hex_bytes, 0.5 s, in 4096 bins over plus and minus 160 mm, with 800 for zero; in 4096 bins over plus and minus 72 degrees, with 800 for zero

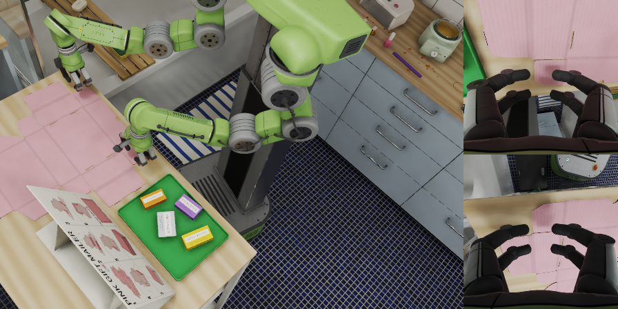R -364 1260 1027, 9 99 -10, 66 -14 -74, 31, tips 18 -24 131, 18 24 130, -18 24 130, -18 -24 130. L -126 1260 760, -10 99 10, -66 -14 74, 31, tips 18 23 131, 18 -23 130, -18 -23 130, -18 23 130. Base. Camera 2157, 13 84 52, 99 -15 0

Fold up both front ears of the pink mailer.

8187AB9C7800800800BFB8008008008008008008008008008008008007D27DD9C98007FF7F8C138008008008008008008008008008008008007FF800800
